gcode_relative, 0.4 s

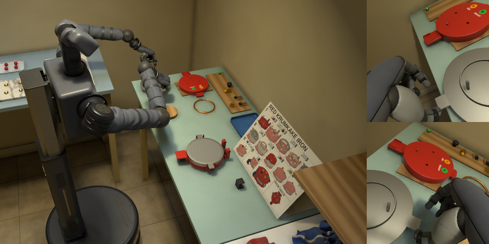R 526 191 73, 3 26 -97, 99 -11 0, 24, tips 16 20 124, 15 74 125, 6 44 74, -10 40 66, -21 39 59. L 550 405 74, -3 -26 -97, -99 12 -1, 23, tips 15 -20 124, 15 -73 125, 6 -43 74, -10 -40 66, -22 -39 59. Base. Camera -171 -1340 1295, 36 66 -66, 89 -46 4

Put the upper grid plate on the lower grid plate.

T1 G91 G1 X0.7 Y-0.3 Z-24.6 A0.0 B0.0 C0.0 S24.2
T2 G91 G1 X0.1 Y-0.3 Z-25.7 A-0.1 B0.5 C0.5 S22.8
